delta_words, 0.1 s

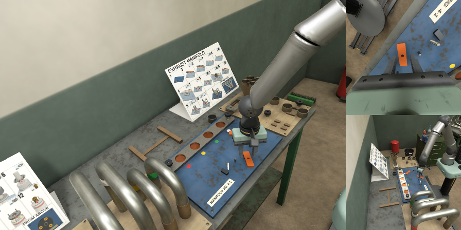R 186 642 569, 0 100 0, -100 0 2, 38. Base. Camera 675, -10 58 81, 99 16 0

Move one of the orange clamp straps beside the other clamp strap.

R right 1 down 2 tipaway 0 B500500500
